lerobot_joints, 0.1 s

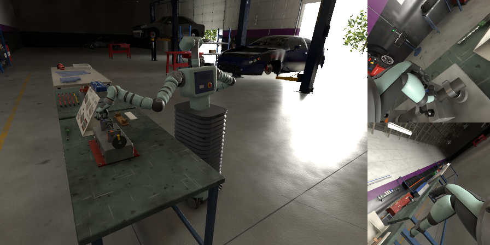R joints -6 73 -23 111 23 35 97, 403 -274 149, 21 98 -6, 98 -20 9, 81, tips 13 -10 103, 18 89 104, 3 90 105. L joints -32 53 61 94 68 -100 79, 135 769 165, -1 0 -100, -4 -100 0, 5, tips 15 -27 90, 15 -53 92, 5 -36 62. Torso joints 228. Base. Camera -1099 1230 666, 66 -64 -38, -69 -72 2
{"right_j1.pos": -6.3, "right_j2.pos": 73.2, "right_j3.pos": -23.4, "right_j4.pos": 111.4, "right_j5.pos": 23.5, "right_j6.pos": 35.1, "right_j7.pos": 97.4, "right_grip.pos": 100, "right_thumb_x.pos": 12.6, "right_thumb_y.pos": -10.3, "right_thumb_z.pos": 103.3, "right_index_x.pos": 17.8, "right_index_y.pos": 89.0, "right_index_z.pos": 104.3, "right_middle_x.pos": 3.4, "right_middle_y.pos": 89.6, "right_middle_z.pos": 105.3, "left_j1.pos": -32.3, "left_j2.pos": 52.7, "left_j3.pos": 61.0, "left_j4.pos": 94.3, "left_j5.pos": 68.3, "left_j6.pos": -100.4, "left_j7.pos": 78.9, "left_grip.pos": 7, "left_thumb_x.pos": 14.6, "left_thumb_y.pos": -26.9, "left_thumb_z.pos": 90.2, "left_index_x.pos": 14.7, "left_index_y.pos": -53.0, "left_index_z.pos": 91.9, "left_middle_x.pos": 5.1, "left_middle_y.pos": -36.4, "left_middle_z.pos": 61.9, "t1.pos": 227.7, "forward.pos": 0.0, "left.pos": 0.0, "turn_left.pos": 0.0}

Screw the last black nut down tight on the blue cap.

{"right_j1.pos": -6.4, "right_j2.pos": 73.2, "right_j3.pos": -23.3, "right_j4.pos": 111.5, "right_j5.pos": 23.5, "right_j6.pos": 35.1, "right_j7.pos": 97.4, "right_grip.pos": 100, "right_thumb_x.pos": 12.6, "right_thumb_y.pos": -10.3, "right_thumb_z.pos": 103.3, "right_index_x.pos": 17.8, "right_index_y.pos": 89.0, "right_index_z.pos": 104.3, "right_middle_x.pos": 3.4, "right_middle_y.pos": 89.6, "right_middle_z.pos": 105.3, "left_j1.pos": -32.0, "left_j2.pos": 53.4, "left_j3.pos": 61.8, "left_j4.pos": 90.7, "left_j5.pos": 67.9, "left_j6.pos": -98.1, "left_j7.pos": 75.4, "left_grip.pos": 6, "left_thumb_x.pos": 14.2, "left_thumb_y.pos": -27.3, "left_thumb_z.pos": 90.0, "left_index_x.pos": 14.5, "left_index_y.pos": -52.1, "left_index_z.pos": 91.4, "left_middle_x.pos": 4.8, "left_middle_y.pos": -36.6, "left_middle_z.pos": 62.2, "t1.pos": 227.7, "forward.pos": -0.1, "left.pos": -0.1, "turn_left.pos": 0.0}
